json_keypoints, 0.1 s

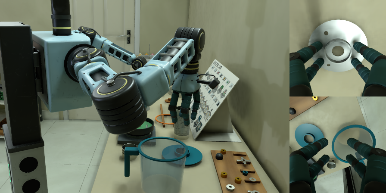R 290 -390 216, 0 0 -100, -87 -50 0, 34, tips 19 -25 131, 19 25 131, -19 25 131, -19 -25 131. L 491 243 19, 0 0 -100, 87 -49 0, 55, tips 19 36 131, 19 -35 131, -19 -36 131, -19 36 131. Base. Camera -199 -992 521, 48 82 -31, 87 -50 2
{"right": {"points": [290.3, -390.0, 335.9, 313.6, -376.7, 215.9, 267.2, -403.6, 215.9], "thumb": [18.6, -24.8, 130.9], "index": [18.6, 25.0, 131.3], "middle": [-18.6, 24.6, 131.4], "ring": [-18.6, -25.2, 131.4]}, "left": {"points": [491.1, 243.4, 139.3, 523.6, 224.9, 19.2, 458.0, 262.0, 19.4], "thumb": [18.5, 36.1, 131.0], "index": [18.6, -35.5, 131.3], "middle": [-18.6, -35.8, 131.2], "ring": [-18.6, 35.9, 131.3]}, "base": [0.0, 0.0, 0.000]}

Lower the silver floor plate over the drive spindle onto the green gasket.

{"right": {"points": [290.5, -389.9, 335.9, 313.7, -376.6, 215.9, 267.4, -403.4, 215.9], "index": [18.6, 25.3, 131.4], "middle": [-18.6, 24.7, 131.3], "ring": [-18.6, -25.3, 131.3]}, "left": {"points": [491.2, 243.4, 139.2, 523.2, 225.3, 19.1, 459.0, 261.6, 19.2], "thumb": [18.5, 33.7, 131.0], "index": [18.6, -33.2, 131.3], "middle": [-18.6, -33.4, 131.2], "ring": [-18.6, 33.6, 131.4]}, "base": [0.1, -0.1, 0.000]}
